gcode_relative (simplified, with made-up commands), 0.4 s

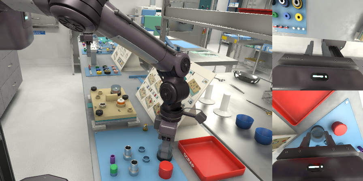R 557 -371 889, 0 0 -100, -54 -84 0, 47. L 368 388 1021, 0 0 -100, 0 -100 0, 27. Base. Camera 297 -837 1321, 27 87 -40, 96 -28 6

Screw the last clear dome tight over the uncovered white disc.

T1 G91 G1 X0.3 Y1.3 Z8.2 A0.0 B0.0 C0.0 S37.5
